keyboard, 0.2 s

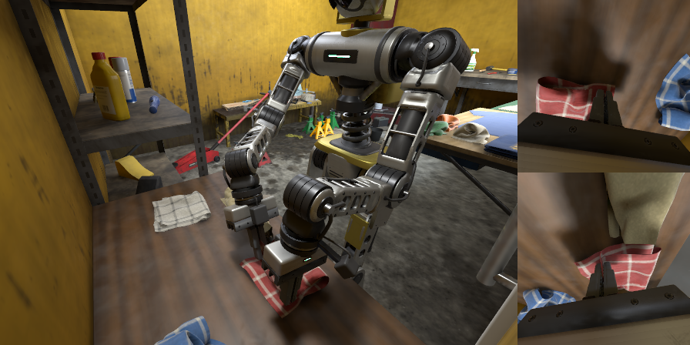R -4 420 412, 19 91 -36, 84 4 54, 3. L 47 416 301, -12 99 -7, -83 -14 -54, 4. Base. Camera 1269, -1 46 89, 100 2 0

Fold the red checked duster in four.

R> a1 z10 L> f1 s1 z4
